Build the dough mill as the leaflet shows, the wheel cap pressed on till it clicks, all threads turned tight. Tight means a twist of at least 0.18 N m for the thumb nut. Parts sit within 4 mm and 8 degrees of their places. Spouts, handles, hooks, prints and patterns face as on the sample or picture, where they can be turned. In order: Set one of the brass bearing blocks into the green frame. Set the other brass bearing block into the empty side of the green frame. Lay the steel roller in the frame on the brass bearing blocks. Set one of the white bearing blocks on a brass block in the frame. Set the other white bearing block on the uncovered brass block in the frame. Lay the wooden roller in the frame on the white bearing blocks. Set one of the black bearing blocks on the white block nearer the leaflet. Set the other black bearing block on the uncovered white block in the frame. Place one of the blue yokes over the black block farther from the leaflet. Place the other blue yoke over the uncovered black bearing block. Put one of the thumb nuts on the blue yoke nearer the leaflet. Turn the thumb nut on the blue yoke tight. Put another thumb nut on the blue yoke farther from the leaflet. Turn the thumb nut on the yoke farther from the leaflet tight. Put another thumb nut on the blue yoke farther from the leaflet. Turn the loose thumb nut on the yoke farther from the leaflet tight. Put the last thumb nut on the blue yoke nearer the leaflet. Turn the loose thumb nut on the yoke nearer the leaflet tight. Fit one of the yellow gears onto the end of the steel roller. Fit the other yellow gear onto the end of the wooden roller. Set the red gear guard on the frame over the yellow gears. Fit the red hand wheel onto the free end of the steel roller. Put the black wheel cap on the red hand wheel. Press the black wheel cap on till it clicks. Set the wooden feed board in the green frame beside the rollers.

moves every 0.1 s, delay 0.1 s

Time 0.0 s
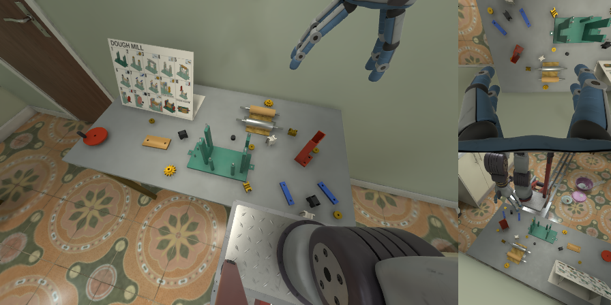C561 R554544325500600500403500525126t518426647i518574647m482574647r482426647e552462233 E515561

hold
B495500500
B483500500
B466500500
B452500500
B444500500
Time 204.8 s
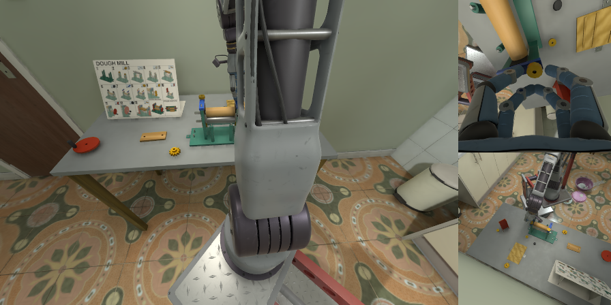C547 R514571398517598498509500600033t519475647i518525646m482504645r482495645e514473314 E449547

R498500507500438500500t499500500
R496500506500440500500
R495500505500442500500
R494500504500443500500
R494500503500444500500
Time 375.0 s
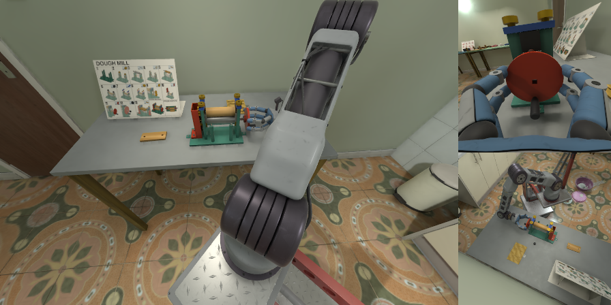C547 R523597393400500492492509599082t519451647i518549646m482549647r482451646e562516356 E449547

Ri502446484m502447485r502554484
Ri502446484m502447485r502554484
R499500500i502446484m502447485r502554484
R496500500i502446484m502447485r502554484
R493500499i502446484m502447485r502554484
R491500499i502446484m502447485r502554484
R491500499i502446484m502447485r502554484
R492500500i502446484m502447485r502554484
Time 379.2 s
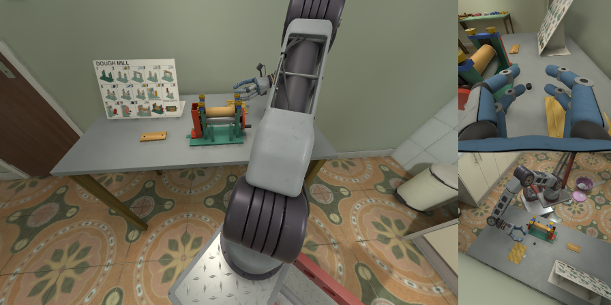C547 R510585429406532492492503600034t519471646i518521645m482521645r482479645e545512361 E449547

R461526480503500490500t500497502i500511503m500511503r500489503
R469534473503500491500t500499501
R475537474502499492500
R485533483501499495500
R494525493
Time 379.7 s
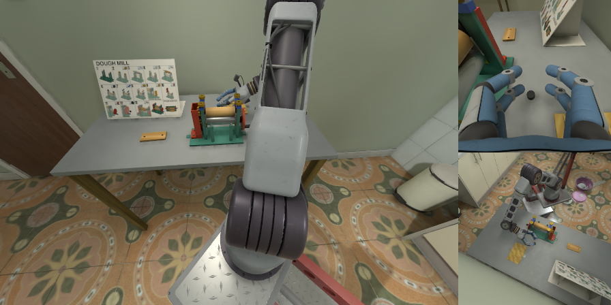C547 R491599422412548493492500600038t519473647i518527647m482527646r482473646e533505358 E449547

R500514499
hold
hold
hold
hold
R500505500t500504500i500496500m500497500r500503500
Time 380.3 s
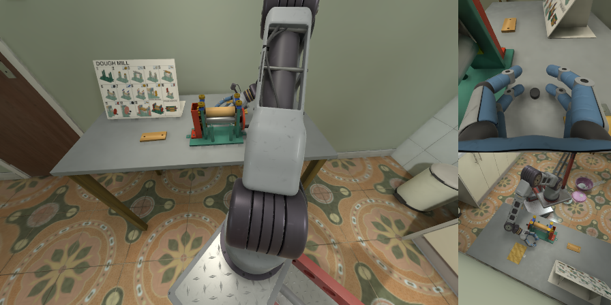C547 R489606420413549493492499600038t519473647i518527647m482527646r482473647e533507360 E449547

R500511500t500505500i500495500m500495500r500505500
R500514500t500505500i500495500r500505500
R500513500t500505500i500495500m500495500r500505500
R500510500t500505500i500495500m500495500r500505500
R500506500t500505500i500495500m500495500r500505500
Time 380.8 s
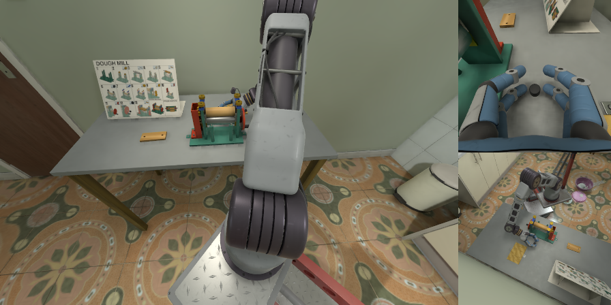C547 R489611420413549493492499600025t519480647i518521647m482522646r482479647e533510362 E449547

Rt500505500i500495500m500495500r500505500
Rt500505500i500495500m500495500r500505500
Rt500505500i500495500m500495500r500505500
Rt500505500i500495500m500501500r500500499
Rt500505500i500495500m500501500
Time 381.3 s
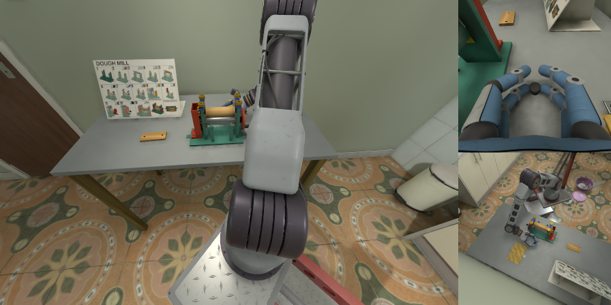C547 R490612420413549493492499600010t519488647i518514647m482517647r482483647e533511363 E449547

Rt500505500i500495500m500500499r500500499
Rt500505500i500494500
Rt500504500i500494500r500499501
Rt500504498i500494497m500493498r500506498
Rt500513492i500480488m500478491r500521491
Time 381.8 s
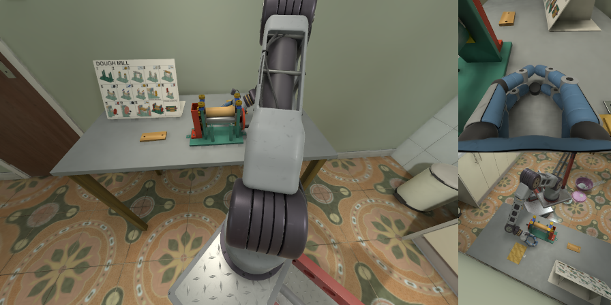C547 R490612420413549493492499600000t519494647i518507648m482518647r482482647e533511363 E449547

Rt500508495i500488493m500486495r500513495
Rt500501499i500498499m500496499r500503499
hold
Rt500501499i500498499r500504499
R500499500
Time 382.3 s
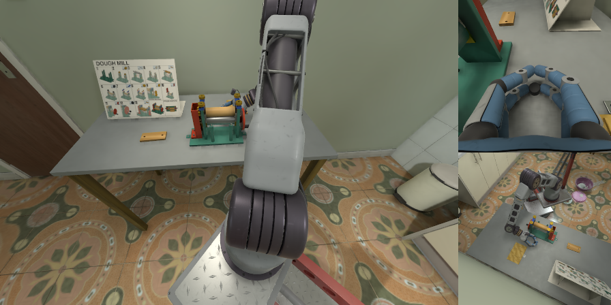C547 R489612420413549493492499600000t519494646i518507646m482516646r482483646e533511363 E449547

R500491500497502499500
R501482501491505497500
R507473509480512494500
R515469517470519492500
R521471523465524490500
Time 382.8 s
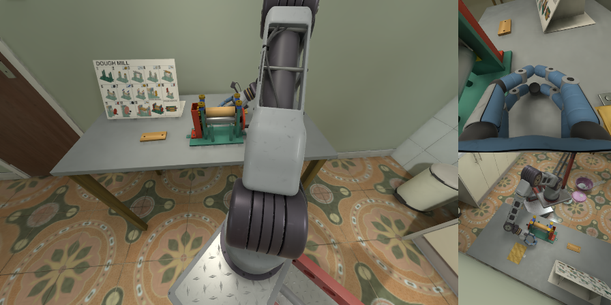C547 R491604422415553493504519598000t519493646i518507646m482516646r482483646e533507360 E449547

R524478524463526489500
R528484520463528489500
R531487513464529490500i500497499
R532491502465530490500
R532495494466531490500
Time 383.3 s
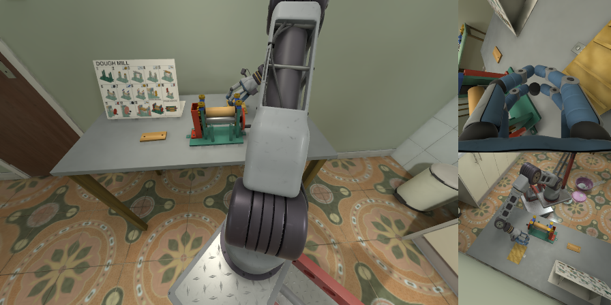C547 R505595431423564494550566557000t519493646i518507646m482516646r482483646e536505358 E449547

R531498486467532489500
R528500482468532490500
R525501478468533490500
R523502476469534490500
R521502474470535490500
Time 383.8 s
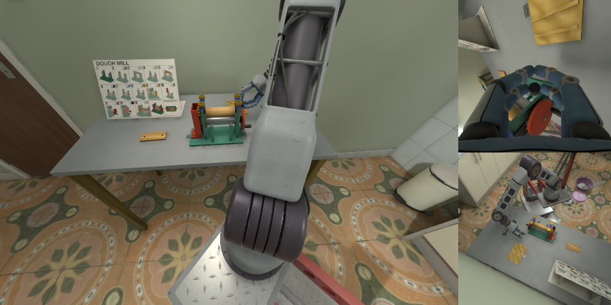C547 R520594423432573495573566480000t519493646i518507646m482516646r482483646e540499351 E449547

R520503472471535490500
R519504469472536490500
R519504466473537490500
R518504463474537490500
R515505461475537491500
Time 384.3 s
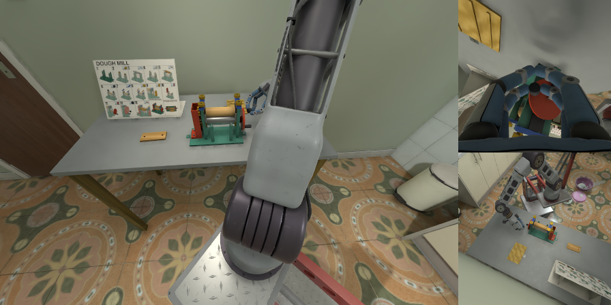C547 R530596407443582497545528415000t519493646i518507646m482516646r482483646e540489340 E449547

R504505464480531492500
R491504472486523494500
R485502484493512497500
R487500493497504499500
R492500499
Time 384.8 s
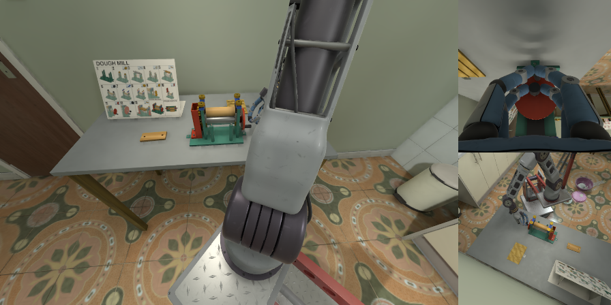C547 R529599393450587497508501400000t519493646i518507646m482516646r482483646e537482330 E449547

hold
hold
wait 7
R500500500500500501500
R499501499500500503500
R498501499
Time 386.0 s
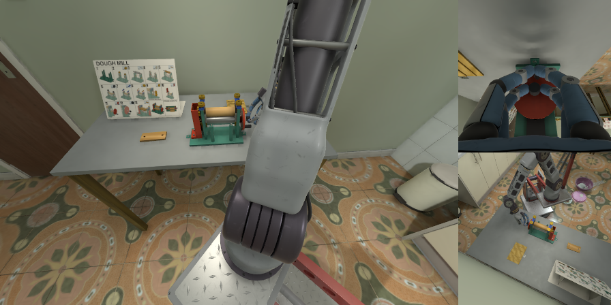C547 R528599393450586496509501400000t519493646i518507646m482516646r482483646e536482330 E449547

R496501500
R495500500
R495500500
R495499499
R496500500
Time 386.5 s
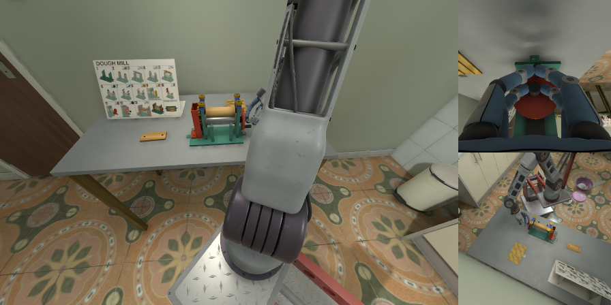C547 R526599393448585496509501400000t519493646i518507646m482516646r482483646e536482330 E449547

hold
R499500500
hold
hold
hold
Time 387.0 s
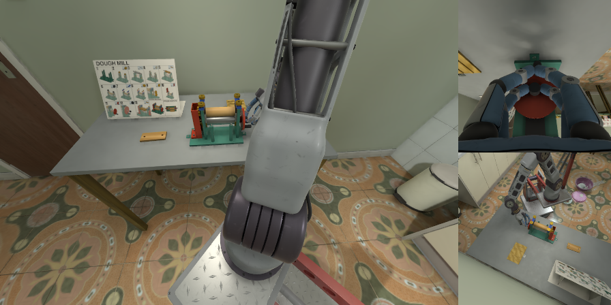C547 R525599393448585496509501400000t519493646i518507646m482516646r482483646e536482330 E449547

hold
hold
hold
R499500500
R497500500
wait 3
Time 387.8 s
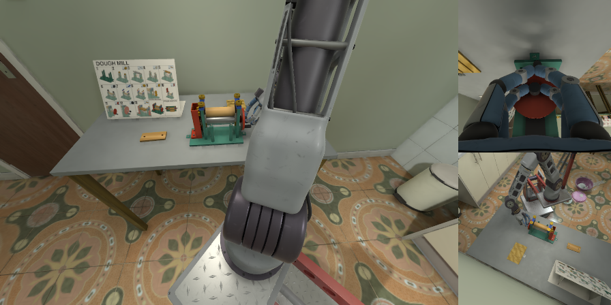C547 R524599393448585496509501400000t519493646i518507646m482516646r482483646e535481330 E449547

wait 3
Rm500511500r500489500
Rt500503499m500509498r500490499
Rm500509498r500490499
Rm500506500r500495500
Rm500503502r500499501
Rm500500501r500501501
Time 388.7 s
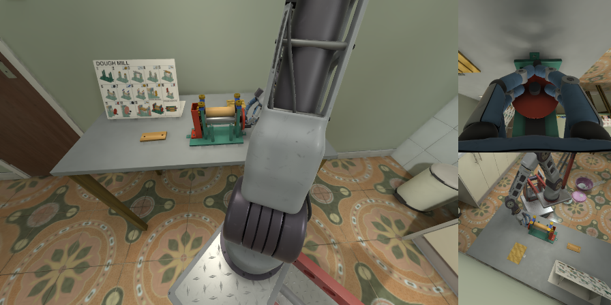C547 R524599393448585496509501400000t519494646i518507646m482526645r482473645e535481330 E449547

Rm500499501
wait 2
R509501501t500501501i500497500m500497500r500503500
R517501501t500502501m500495500r500504500
R516501501i500497500m500495500r500504500
R508500501m500495500r500504500
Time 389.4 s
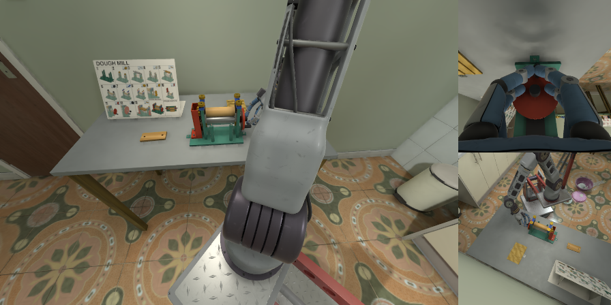C547 R527599393448585496508501400000t519494647i518507647m482524647r482475646e537482330 E449547

Rm500495500r500504500
Rm500495500r500504500
Rm500495500r500504500
Rm500495500r500504500
Rm500495500r500504500
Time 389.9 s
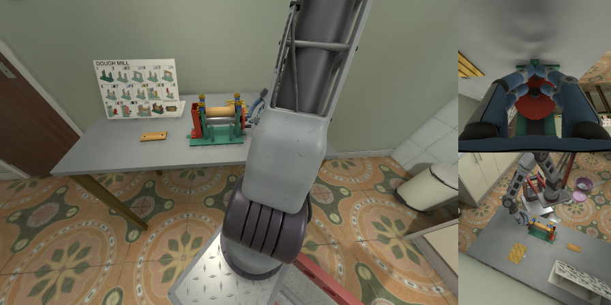C547 R529599393448585496509501400000t519494647i518507648m482517647r482481646e538482330 E449547

R499500500m500495500r500504500
R498500500m500495500r500504500
R497500500m500495500r500504500
R496500499m500495500r500504500
R495501499m500494500r500505500
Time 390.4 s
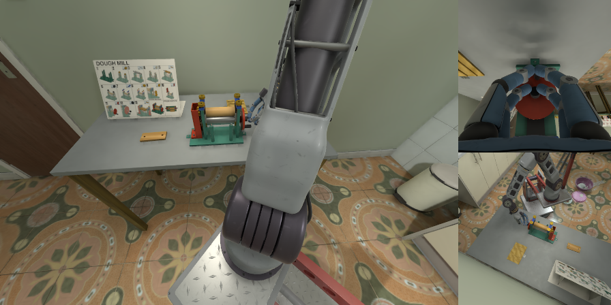C547 R529599393448585496509501400000t519494647i518507648m482510647r482487646e537482330 E449547

R495501499r500505500
R493501500r500505500
R492501500t500503498i500496498m500496498r500502499
R490502500t500506498i500492497m500493497r500505498
R488502499
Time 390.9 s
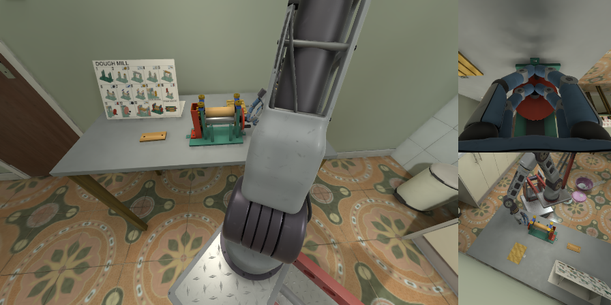C547 R527599393448586496509501400000t519494647i518507647m482507648r482491647e536482330 E449547

R486502499
hold
Rt500504498i500493497
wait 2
R490501500t500502498i500496497m500495498r500503498
R494500500t500493499i500505499m500503500r500496500
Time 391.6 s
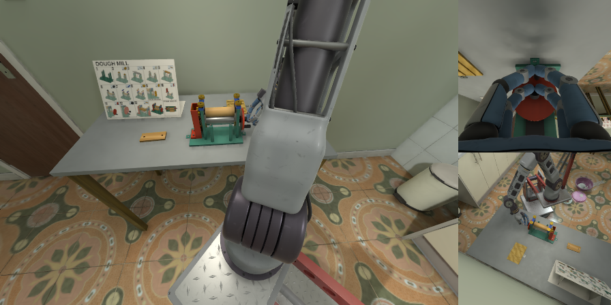C547 R527599393449586496509501400000t519495647i518507647m482507647r482491647e536482330 E449547

R498499500t500484499i500515499m500513500r500488500
R502498500t500483500i500517500m500516501r500486501
R504499500m500516501r500485501
R505500501m500509500r500487501
Ri500502500m500502500r500496500
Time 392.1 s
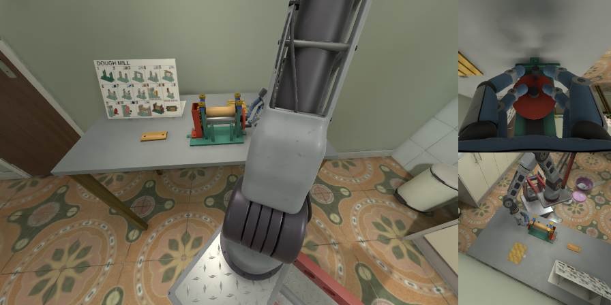C547 R529599393448585496509501400030t519477647i518523646m482523647r482477647e537482330 E449547

R502500500t500501500r500501500
Rt500501500i500499500
R500500500
R499500500
R498500500
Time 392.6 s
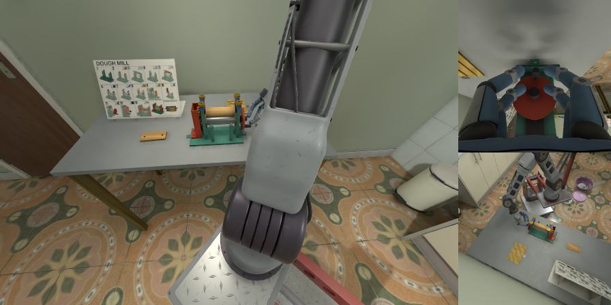C547 R529599393448585496509501400030t519477647i518523646m482524647r482476647e538482330 E449547

R498500500
R497500500
R494500499
R491499499
R491499499
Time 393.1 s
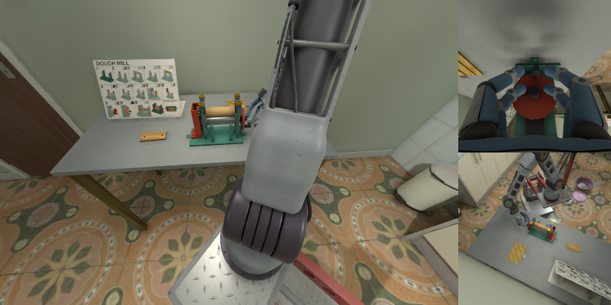C547 R527599393448585496509501400030t519477647i518523646m482524647r482476647e537482330 E449547

R492500499
R495500500
hold
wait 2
Rt500503500i500497500m500496500r500503500
Rt500505500i500495500m500495500r500505500
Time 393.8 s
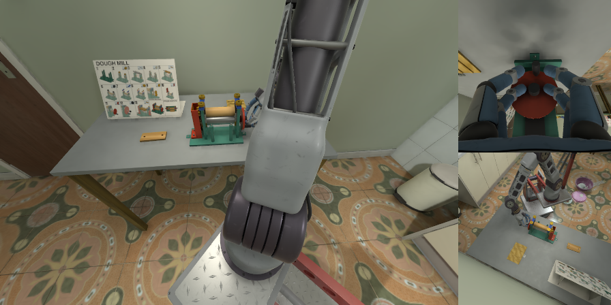C547 R524599393448585496509501400030t519477647i518523646m482524647r482476647e535482330 E449547

Rt500505500m500495500r500505500
Rt500504499i500495499m500494499r500506499
Rt500512496i500483494m500482494r500517494
Rt500518492i500474488m500474488r500527488
Rt500497502i500504502m500502501r500500501
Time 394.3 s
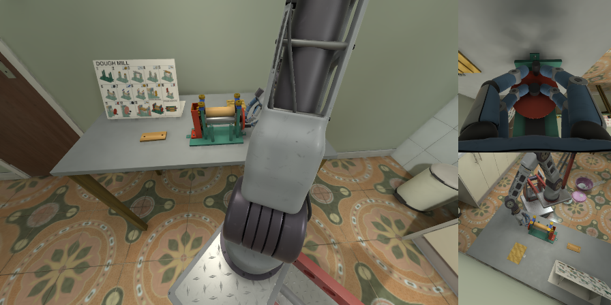C547 R525599393448585496509501400012t519486645i518514645m482515646r482483646e535482330 E449547

Rt500490504m500503501r500499501
Rm500503501
Rm500502501
Rm500501500
R501500500
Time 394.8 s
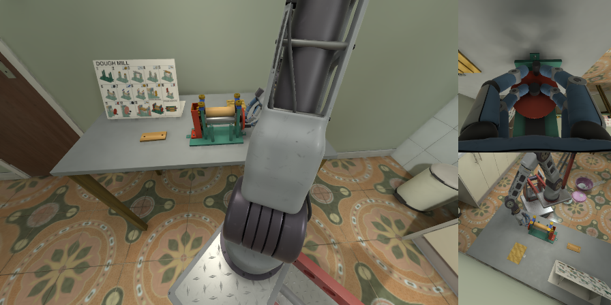C547 R525599393448585496508501400018t519483647i518517647m482518647r482482647e535482330 E449547

R502500500m500499499
R503500500m500499500r500501499
R504500500
R504500500
hold
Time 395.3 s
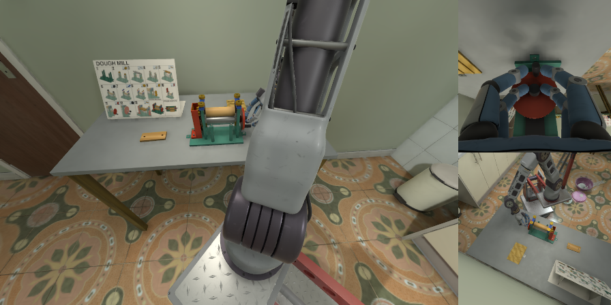C547 R526599393448585496508501400018t519483647i518517647m482517647r482482647e536482330 E449547

Rr500502500
hold
hold
R510495501t500497500i500504500m500504500r500498499
R519486501501498499500t500493500i500507500m500507500r500494499
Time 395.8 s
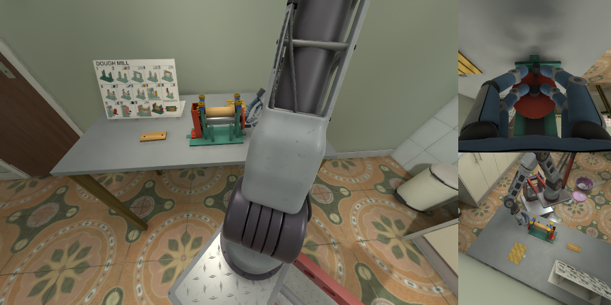C547 R526599393448585496509501400019t519482647i518517647m482517647r482482647e536482330 E449547

R521469501503496498500t500490500i500510500m500510500r500490500
R515453501504493498500t500489500i500511500m500511500r500488501
R509444501505491497500t500489500i500511500m500511500r500488501
R505442501505490497500t500490500i500511500m500511500r500488500
R500441500506490496500t500490500i500511500m500512500r500489500
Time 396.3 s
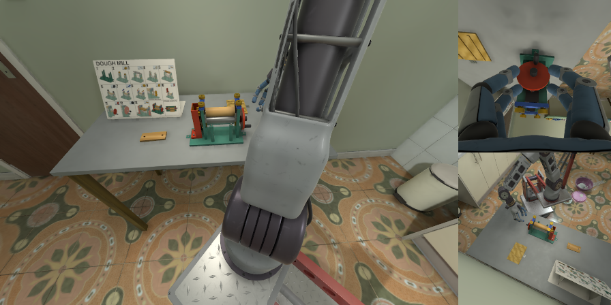C547 R534579394452587496519507402049t519467647i518532647m482532647r482468647e535477322 E449547

R497442500506489496500t500489500i500512500m500512500r500489500
R488444499506488496500t500489500i500512500m500512500r500488500
R479448498506488497500t500489500i500512500m500511500r500488500
R466456496506487496500t500489500i500511500m500511500r500488500
R457464496506487496500t500489500i500511500m500511500r500489500
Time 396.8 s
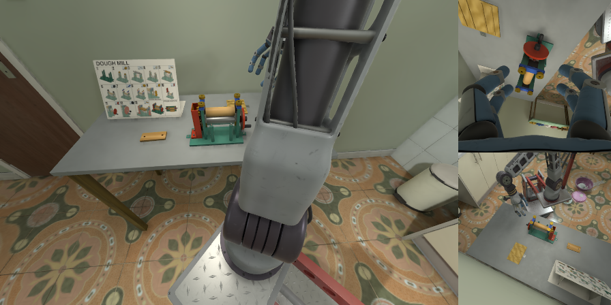C547 R529551393458591497539515409084t519450647i518550647m482550647r482450647e528471309 E449547

R449474495506486496500t500489499i500511499m500512499r500489499
R446481494506486496500t500490499i500511499m500512499r500489499
R442488494505485496500t500490500i500511500m500511500r500489500
R442492495505485496500m500507500r500493500
R441497495505485496500
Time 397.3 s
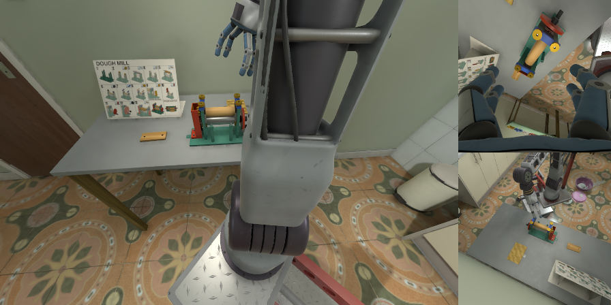C547 R502540390467594497561519423119t519432646i518568647m482568647r482432647e519468299 E449547

R442500494505485495500
R442503494505485495500
R442505494505484496500
R442509495505484496500
R443512495504484496500
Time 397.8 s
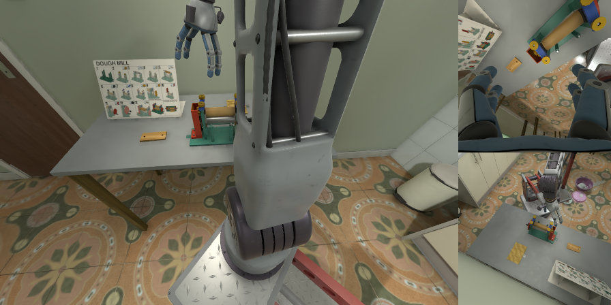C547 R473541387476597498581519445123t519430647i518569647m482569647r482431647e513468298 E449547

R444517495504485495500
R446521494503485496500
R448526495503485496500
R451530495503485496500
R454535495503486496500
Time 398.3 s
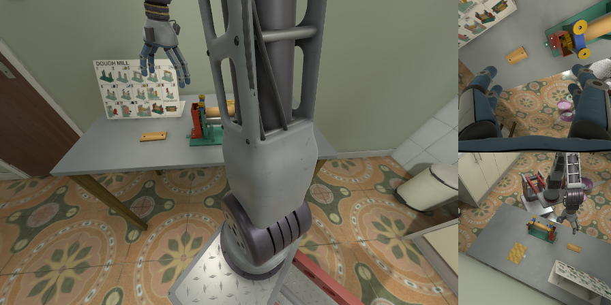C547 R446551385486599499594513470123t519430647i518569647m482569647r482431647e503471305 E449547

R458540496502486496500
R462544497502486496500
R465547497501487496500
R468548496501488496500
R469549497501488497500
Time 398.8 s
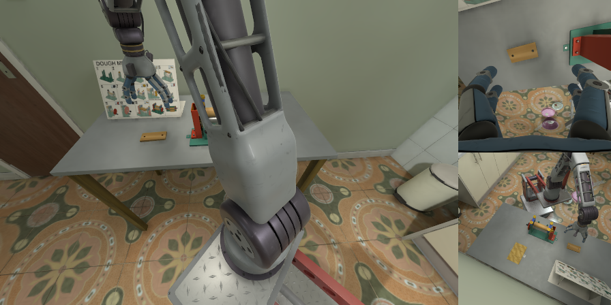C547 R426573383494600499600506494123t519430647i518569647m482569647r482431647e488477314 E449547

R472550497501489497500
R475553498501490497500
R482554498501492498500
R490553499501494498500
R496542500500496499500
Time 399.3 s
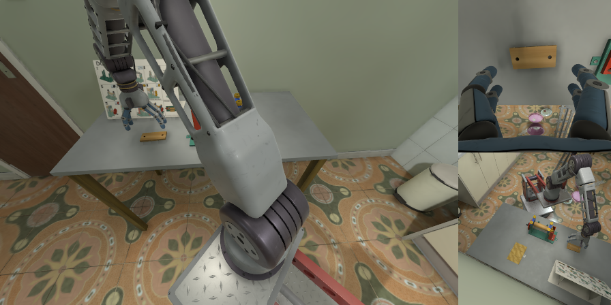C547 R414599382499600500599501511123t519430647i518569647m482569647r482431647e473488324 E449547

R498530500
R500514500
hold
hold
hold
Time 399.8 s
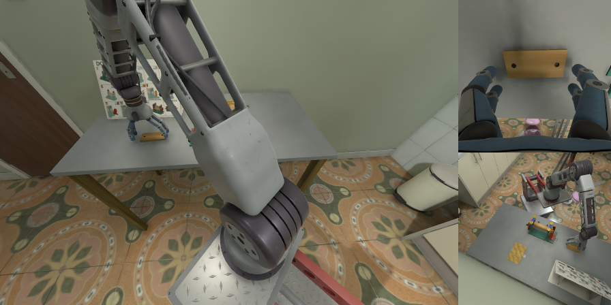C547 R413610382500600500599500514123t519430647i518569647m482569647r482431647e468493328 E449547

hold
R501507500
R502514500
R502516500
R501512500
R500507500
R500503500
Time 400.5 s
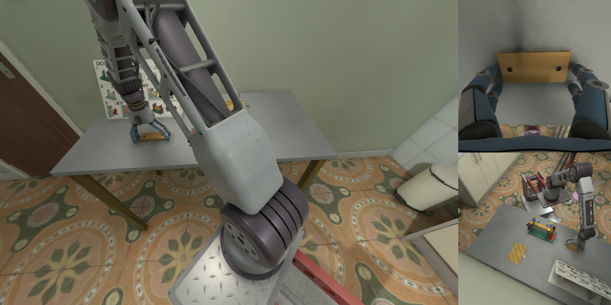C547 R414615382500600499599500514123t519430647i518569647m482569647r482431647e467495329 E449547

hold
hold
Rt500507500i500495500
hold
Rt500507500i500495500
Rt500507500i500494500
